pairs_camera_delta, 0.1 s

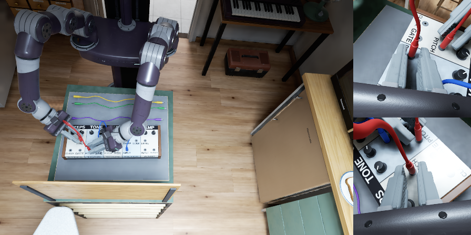R -409 82 1054, 57 62 53, -45 78 -43, 19. L -345 125 1047, -88 41 24, -31 -88 37, 19. Base. Camera 1111, 14 -43 -89

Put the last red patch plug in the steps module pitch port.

R: position x=+0 y=+0 z=+0 rotation rx=+0.1 ry=+0.1 rz=+0.0 grip=+5 | L: position x=+0 y=+0 z=-1 rotation rx=+0.0 ry=+0.2 rz=-0.1 grip=+5 | base forward=+0 left=+0 turn_left=+0.0
